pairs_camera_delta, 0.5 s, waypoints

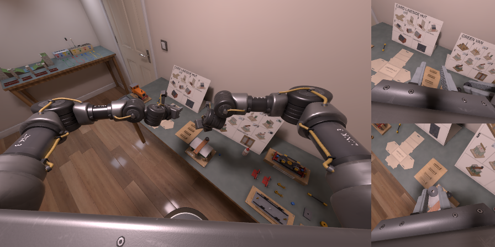R 89 7 714, -14 12 98, 97 -20 16, 24. L -46 -89 699, 40 -26 88, 89 35 -30, 36. Base. Camera 807, 0 -65 -76

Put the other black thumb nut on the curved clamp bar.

R: position x=-20 y=+126 z=+27 rotation rx=-0.4 ry=+6.7 rz=+8.2 grip=-24 | L: position x=+0 y=+0 z=+0 rotation rx=-0.1 ry=-0.1 rz=+0.0 | base forward=+0 left=+0 turn_left=+0.0
